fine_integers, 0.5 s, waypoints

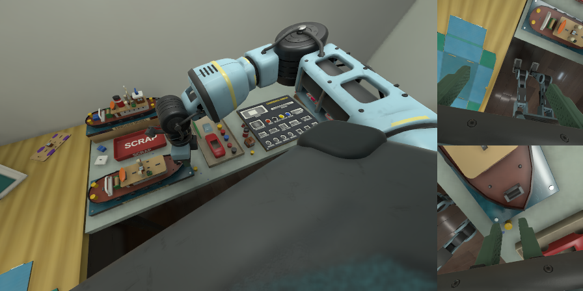R 446 -84 70, 0 1 -100, 89 -45 0, 25. L 399 297 402, 0 0 -100, 0 -100 0, 110. Base. Head -32 54. Camera 169 -39 517, 49 -31 -81, -54 -84 0
44572,-8443,7029,-26712,-16378,-157,2525,39881,29711,40235,31397,-13,36,11000,0,0,0,-5655,9499

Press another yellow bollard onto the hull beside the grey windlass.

42475,-10328,4431,-28326,-13530,10,2525,39890,29712,40221,31402,-12,34,11000,11,3,1,-5650,9497
